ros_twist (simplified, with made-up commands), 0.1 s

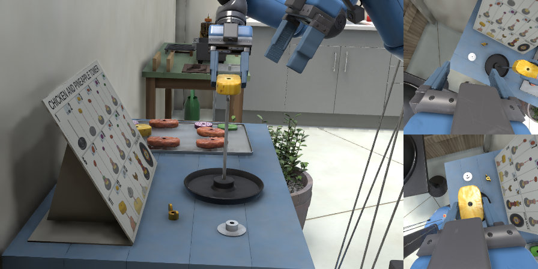R 558 113 259, 10 58 -81, 98 -18 0, 53. L 504 325 339, 46 5 -88, 10 -100 0, 94. Base. Camera 778 1197 474, -14 -94 -30, -99 14 3

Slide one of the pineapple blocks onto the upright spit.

right_twist: {linear: {x: 0.001, y: 0.012, z: 0.002}, angular: {x: 0.00, y: 0.00, z: 0.00}}
right_gripper: {position: 0.051}
left_twist: {linear: {x: 0.000, y: 0.000, z: 0.000}, angular: {x: 0.00, y: 0.00, z: 0.00}}
left_gripper: {position: 0.094}
cmd_vel: {linear: {x: 0.000, y: 0.000}, angular: {z: 0.00}}
